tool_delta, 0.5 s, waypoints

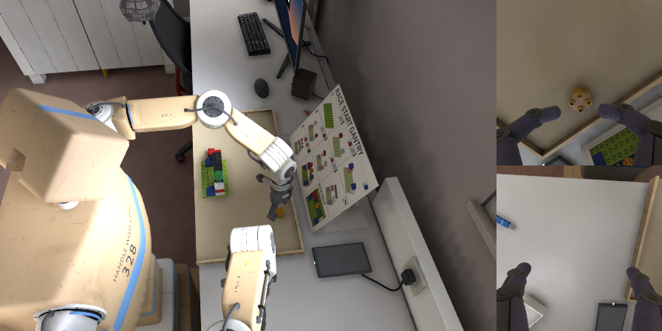R 20 958 300, 0 100 0, -12 0 99, 126, tips 0 -74 146, 0 74 147. L 101 1069 615, 5 100 -4, 54 0 84, 44, tips 0 31 130, 0 -30 130. Base. Camera 1110, 0 80 60, 100 1 0

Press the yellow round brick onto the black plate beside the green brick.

R500500500 L501502512500499500496t500495500i500504500 B500500500
